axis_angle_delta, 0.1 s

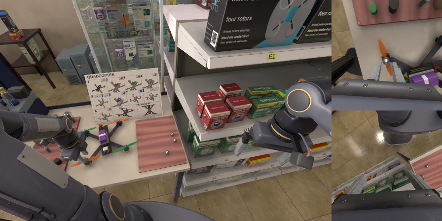R 307 -204 305, 0 0 -100, 0 100 0, 110. L 267 457 78, 0 0 -100, 97 24 0, 28. Base. Camera 50 19 701, 68 16 -72, 23 -97 0

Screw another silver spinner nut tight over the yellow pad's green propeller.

right position: 0.0 0.0 0.0; rotation: 0.64 -0.77 0.01 0.1
left position: 2.0 -3.1 1.8; rotation: 0.00 0.00 1.00 10.0; gripper: 3.1
base: 0.0 0.0 0.0
